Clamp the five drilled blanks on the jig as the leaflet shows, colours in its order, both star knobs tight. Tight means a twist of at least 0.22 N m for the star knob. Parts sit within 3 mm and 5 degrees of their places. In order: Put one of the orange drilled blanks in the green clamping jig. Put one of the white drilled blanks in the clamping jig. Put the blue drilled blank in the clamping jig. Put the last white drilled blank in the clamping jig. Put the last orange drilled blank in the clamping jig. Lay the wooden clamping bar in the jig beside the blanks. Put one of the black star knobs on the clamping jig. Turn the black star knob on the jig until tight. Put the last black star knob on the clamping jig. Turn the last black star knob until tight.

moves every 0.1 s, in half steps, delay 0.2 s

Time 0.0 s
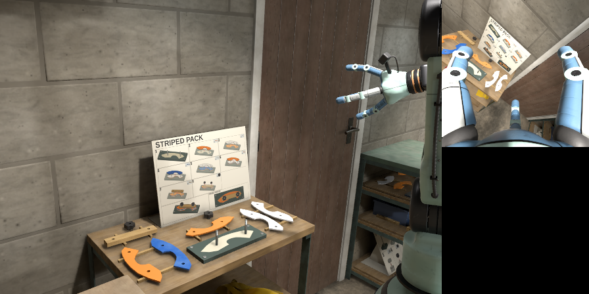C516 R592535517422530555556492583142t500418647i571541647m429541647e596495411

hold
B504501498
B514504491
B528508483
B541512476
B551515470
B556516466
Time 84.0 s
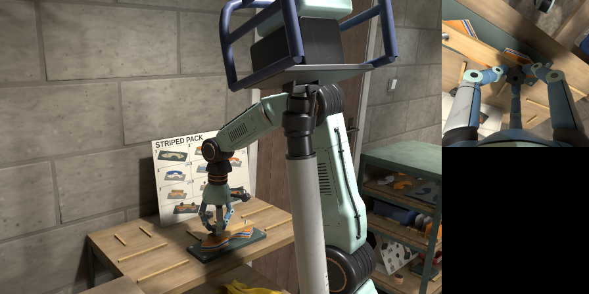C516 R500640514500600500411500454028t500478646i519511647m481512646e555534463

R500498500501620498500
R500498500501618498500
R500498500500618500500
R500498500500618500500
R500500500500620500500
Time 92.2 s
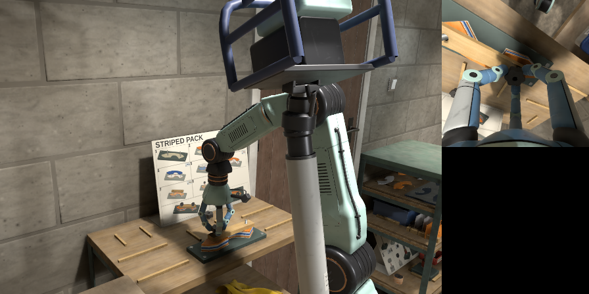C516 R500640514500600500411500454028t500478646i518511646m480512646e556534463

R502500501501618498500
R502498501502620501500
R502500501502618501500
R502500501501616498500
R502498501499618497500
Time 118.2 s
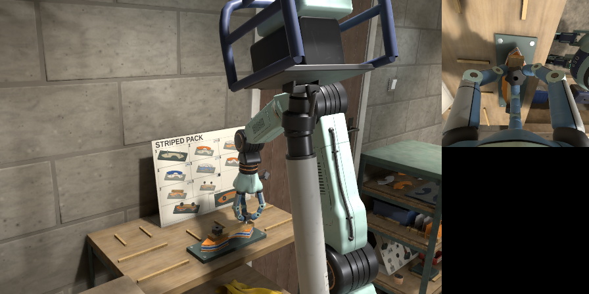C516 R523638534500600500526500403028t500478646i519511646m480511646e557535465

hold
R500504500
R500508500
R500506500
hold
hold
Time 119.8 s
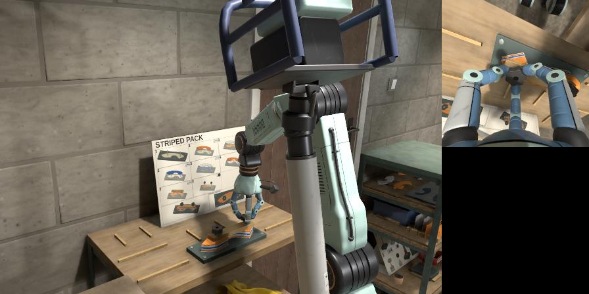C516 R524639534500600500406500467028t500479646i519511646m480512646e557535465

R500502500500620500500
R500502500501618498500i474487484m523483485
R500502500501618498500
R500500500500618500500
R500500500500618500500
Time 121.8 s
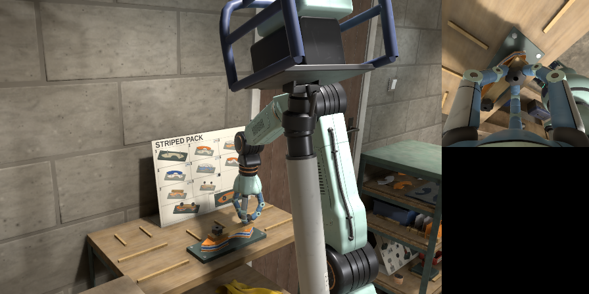C516 R523639534500600500560500420028t500479646i519511646m480511646e557535466

hold
hold
R499500502500496500500t500515494i481489490m519487490
R499500502500492500500t500505498i493496497m507495497
R500500500499472502500t500499500i501500500m499500500
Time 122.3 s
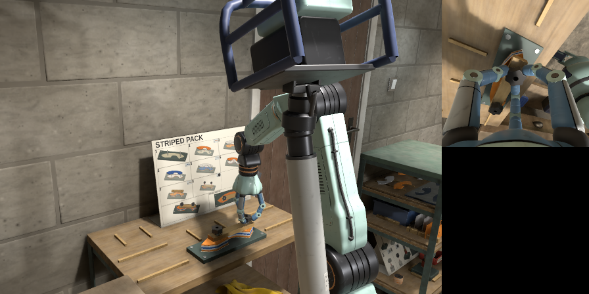C516 R523639534500600500558500419029t500479646i519512646m480511646e557535466

R500500500499446502500t500497500i503501500m498502500
R500500500500416500500t500496500i503501500m498502500
R498500499500394500500
R501500498500386500500
R501500498499384502500t500499500i502501500
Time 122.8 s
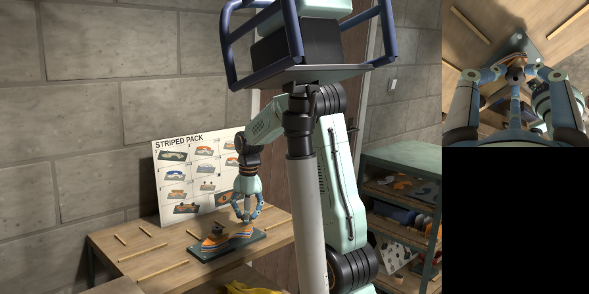C516 R523639534500600500594500467036t500474646i522513646m477513646e557535466

R500500500499380502500t500498500m499500500
R500500500500382500500
R500500500500380500500i501500500
R500500500499382502500
R500500500497384501500i501500500m500501500
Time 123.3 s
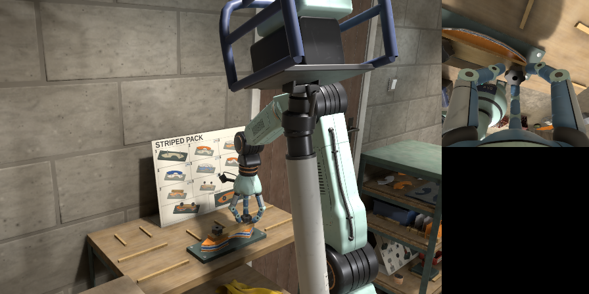C516 R523639534500600500571500570040t500472646i524514646m476514646e557535465

R500502500498384499500
R500502500500382500500
R500500500499382502500
R500498500499382502500
R500500500500382500500
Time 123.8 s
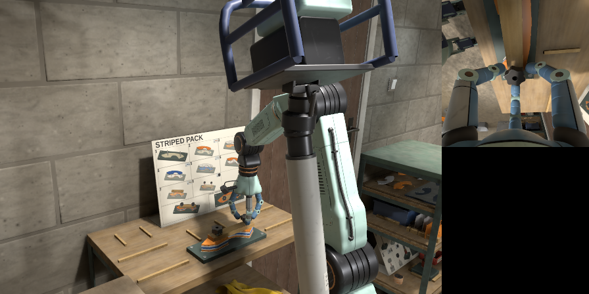C516 R523639534500600500468500595040t500472646i525514646m476514646e557535465

R500500500500382500500
R500500500499382502500
R500500500499382502500
R500500500500382500500
R500500500500384500500
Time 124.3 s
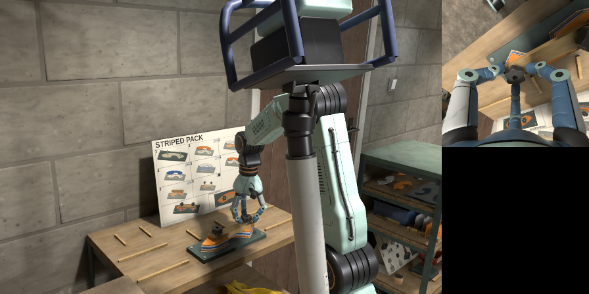C516 R523639534499600500401499513041t500472646i525514646m476515646e557535465

R500500500500382500500
R500500500500382500500
R500500500500382500500
R500500500500382500500
R500500500500386500500
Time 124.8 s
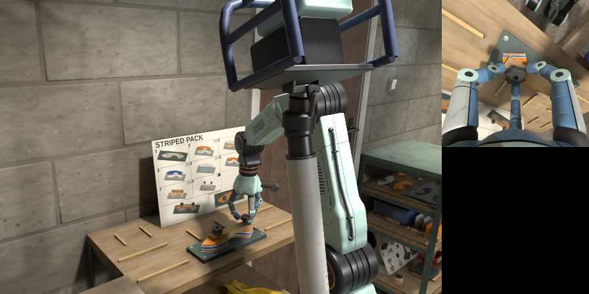C516 R523639534500600500445500416041t500472646i525514646m476515646e557535465

R500500500500398500500
R500500500499416502500
R500500500500452500500
R500500500500484500500
hold
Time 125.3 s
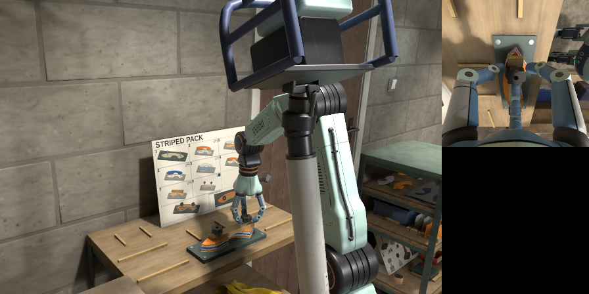C516 R523639534500600500525500403041t500472646i525514646m476515646e557535465

hold
Rt500504500i496498500m504497500
R500500500500502500500
R500500500500504500500i496498500
R500500500500508500500t500504501i496498500m504498500
R500500500500526500500i500500501m500499500
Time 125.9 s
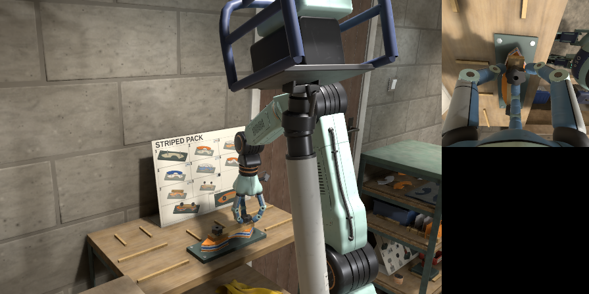C516 R523639534500600500525500403034t500475646i522513646m479512647e557535465

R500500500500550500500t500502499i496498498m504497498
R500500500500580500500t500510495i485492493m514491493
R500500500501604498500t500517490i475487485m523486486
R500500500501614498500t500520490i473486484m526485484
R500500500500618500500
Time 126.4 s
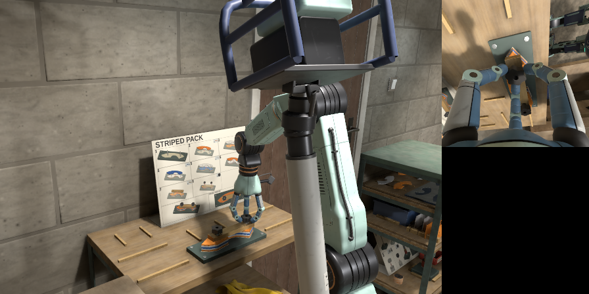C516 R523639534500600500477500403030t500477646i520511646m481512646e557535465

R500498500500620500500m524486485
R500498500501620498500
R500498500501618498500
R500498500500618500500
R500498500500618500500
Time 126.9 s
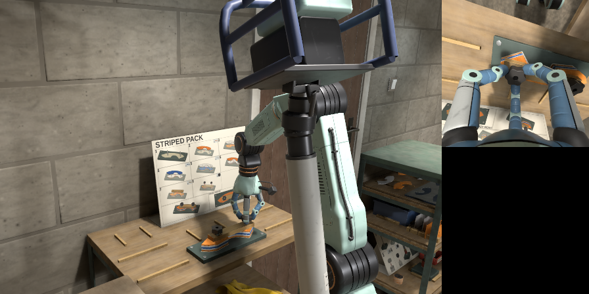C516 R523639534500600500402500478028t500478646i520511646m481511646e557535466

R500498500500620500500
R500498500501618498500
R500498500501620498500
R500498500500620500500
R500498500500616500500
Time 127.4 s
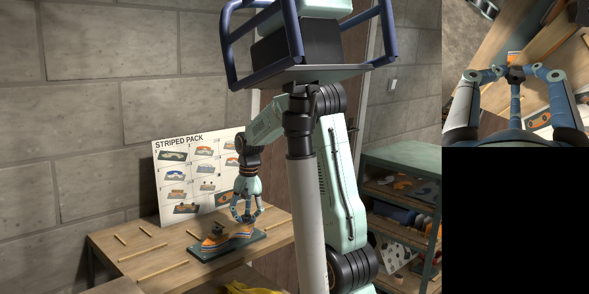C516 R523640534500600500448500585028t500478646i520511646m481511646e557535466

R500498500501616498500
R500498500501618498500
R500498500500618500500
R500498500500618500500
R500498500501620498500
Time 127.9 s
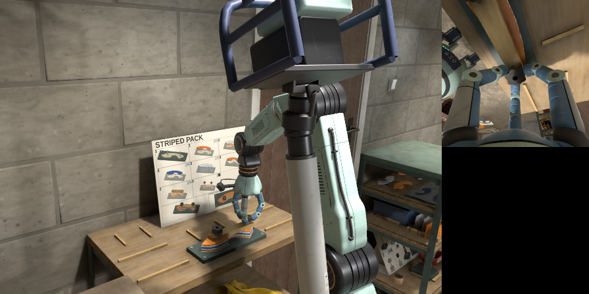C516 R523640534500600500543500590028t500478646i520511646m481511646e557535466

R499498502501618498500
R499498502501618498500
R500498500501618498500
R500498500503618499500
R500498500503616499500
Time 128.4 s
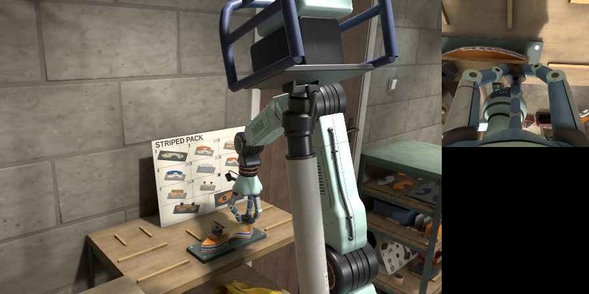C516 R523640534500600500600500500028t500478646i519511646m481511646e557535466

R500498500500604500500
R502498501500584500500
R502498501500550500500
R500498500500518500500
hold
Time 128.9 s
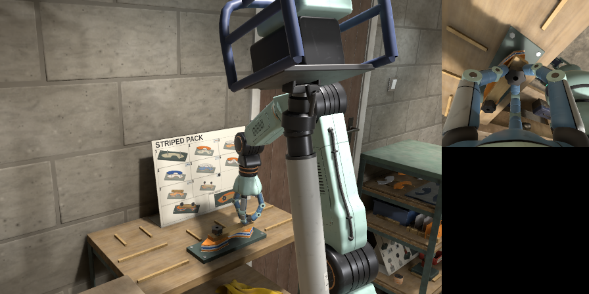C516 R523640534500600500560500420028t500478646i519511646m481511646e557535466

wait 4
R502496501
hold
hold
R500496500500498500500t500510496i487493494m513492494
R500496500500492500500t500499500i499500500m501500500
R502496501500472500500t500498500i502501500m498501500
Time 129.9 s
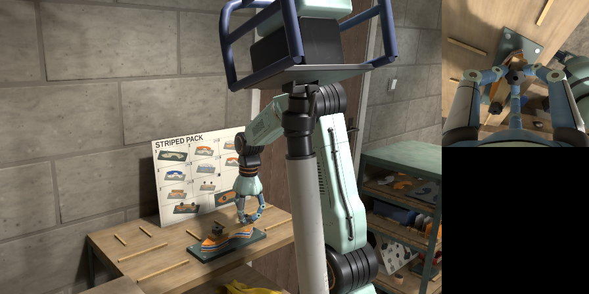C516 R523640534500600500558500418029t500478646i519511646m481511646e557535466

R500498500500446500500t500497500i503501500m497502500
R500500500500418500500
R500500500500394500500
R500500500499386502500
R500500500499384502500t500499500i501501500m499501500
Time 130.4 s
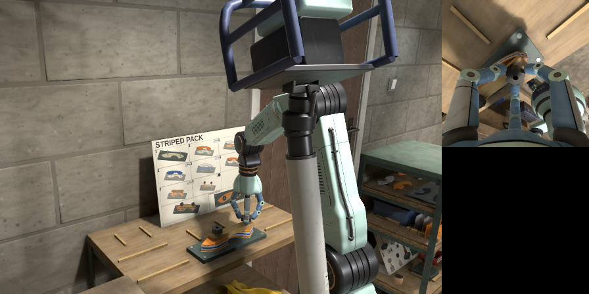C516 R523639534500600500594500466036t500474646i522513646m477513646e557535465

R500500500500382500500t500498500i502501500
R500500500500382500500m499501500
R500500500497382501500
R502500501497382501500i501501500m499501500
R500500500500380500500
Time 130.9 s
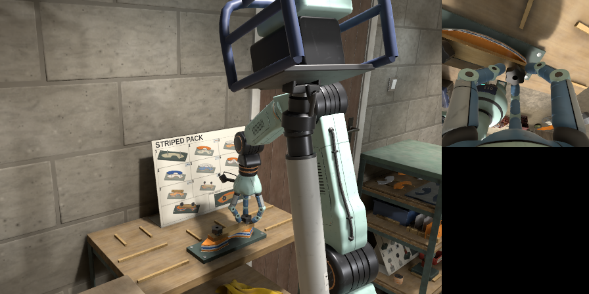C516 R523639534500600500572500569039t500472646i524514646m476514646e557535466

R500500500500382500500
R500500500499382502500
R500500500499382502500
R500500500500382500500
R500500500500382500500
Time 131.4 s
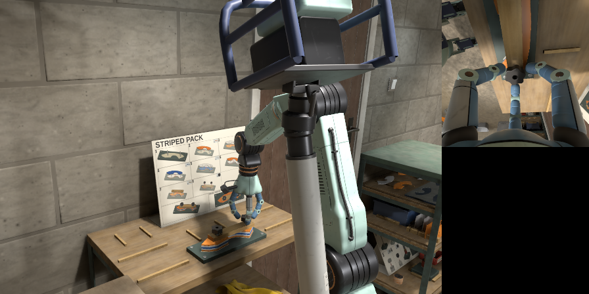C516 R523639534500600500469500595041t500472646i525514646m475514646e557535465

R500500500497382501500
R500500500497384501500
R500500500500384500500
R500500500500382500500
R500500500499380502500
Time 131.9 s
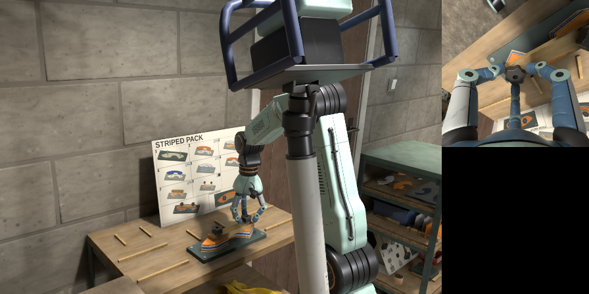C516 R523639534500600500401500514041t500472646i525514646m475514646e557535466

R500500500499382502500
R500500500500382500500
R500500500500382500500
R500500500499382502500
R500500500499384502500
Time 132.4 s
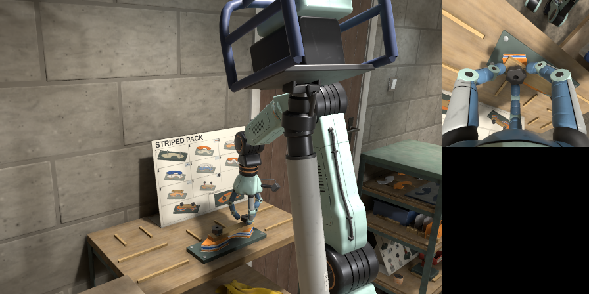C516 R523639534500600500444500417041t500472646i525514646m475514646e557535466

R500500500500398500500
R500500500500416500500
R500500500500452500500
hold
R500500500500498500500
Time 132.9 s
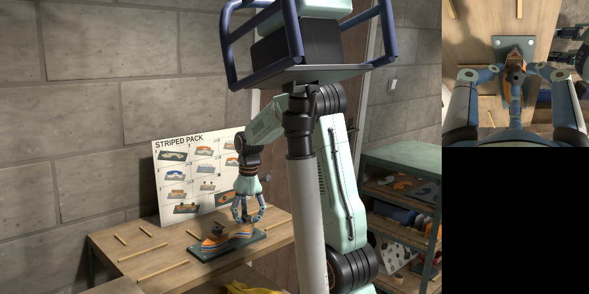C516 R523639534500600500524500403041t500472646i525514646m475514646e557535466

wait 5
R500502500
hold
hold
hold
Rt500503500i496498500m504498500
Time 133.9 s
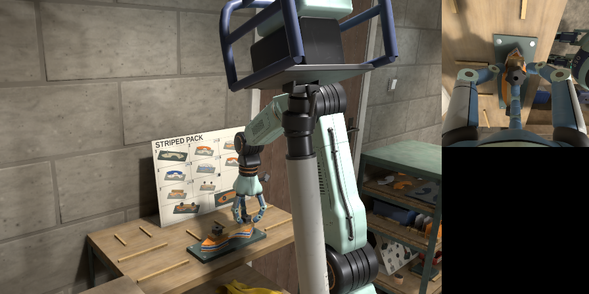C516 R523639534500600500525500403041t500472646i525514646m475514646e557535466

R500500500500502500500
R500500500500504500500t500503500i496498500m504498500
R500500500500508500500t500503501i496498500m504498500
R500500500500526500500t500503501i496498500m499500500
R500500500500550500500t500504500i501500500m499500500
R500500500502580501500t500504498i494497497m506496497
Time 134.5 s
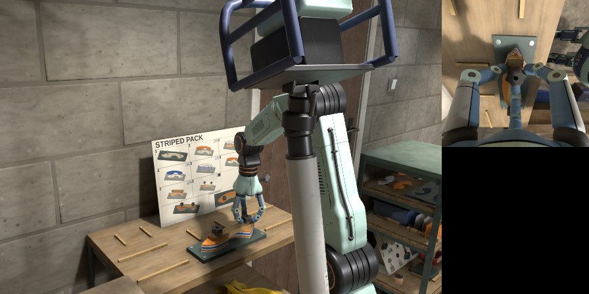C516 R523639534500600500515500401032t500476647i521512647m479513647e557535466

R500500500501604498500t500511494i484492492m517490492
R498500499501616498500t500515492i477489488m522487489
R498500499500618500500t500517492i476488487m523487488
R500498500500620500500t500519491i474487485m524486486
R500498500501620498500t500520490i473487484
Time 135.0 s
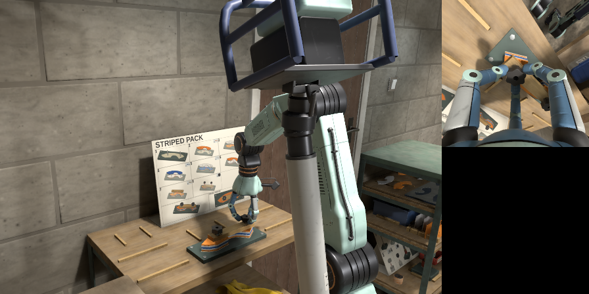C516 R523640534500600500421500438029t500478646i520510646m481511646e557535466

R500498500501618498500
R500498500500618500500
R500498500500618500500
R500498500501620498500
R499498502501618498500
